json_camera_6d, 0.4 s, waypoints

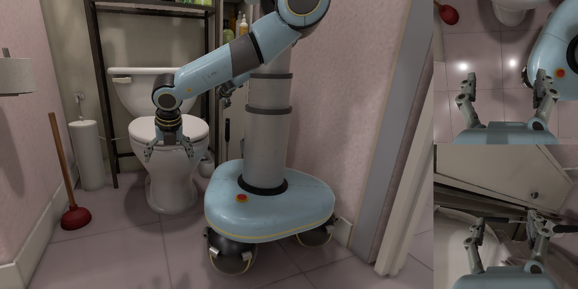R 30 -259 1325, -12 13 98, 49 87 -5, 80. L -142 43 680, -13 71 69, 97 -6 25, 104. Camera 700, 0 -94 -33
{"right": {"position": [0.030, -0.259, 1.325], "rotation": [0.864, -0.475, 0.164, 0.489, 0.871, -0.054], "gripper": 0.080}, "left": {"position": [-0.142, 0.043, 0.680], "rotation": [-0.216, -0.700, 0.681, 0.967, -0.060, 0.246], "gripper": 0.104}}

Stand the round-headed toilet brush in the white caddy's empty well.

{"right": {"position": [0.004, -0.238, 1.300], "rotation": [0.996, 0.049, 0.078, -0.021, 0.944, -0.328], "gripper": 0.080}, "left": {"position": [-0.142, 0.043, 0.680], "rotation": [-0.216, -0.700, 0.681, 0.968, -0.060, 0.246], "gripper": 0.104}}
